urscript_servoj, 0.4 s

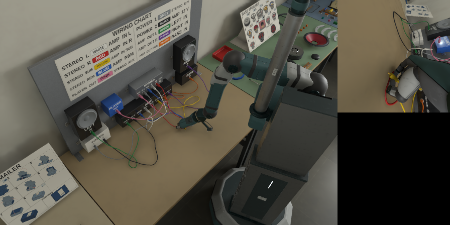R joints -97 74 101 -40 -41, 5 540 2, 36 29 -89, -62 79 0, 1, tips 17 34 106, 18 56 108, 7 43 70. Torso joints 803. Base. Camera -948 240 1326, 59 24 -77, 38 -93 0
servoj([-1.6912, 1.2924, 1.7688, -0.7037, -0.7090])
rq_move(253)
set_thumb([0.017, 0.034, 0.106])
set_index([0.018, 0.056, 0.108])
set_middle([0.007, 0.043, 0.070])
set_torso([0.803])
set_base([0.000, 0.000, 0.0000])

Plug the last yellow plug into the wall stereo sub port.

servoj([-1.6813, 1.2750, 1.7432, -0.5864, -0.5121])
rq_move(254)
set_index([0.018, 0.054, 0.107])
set_base([0.000, 0.000, 0.0005])
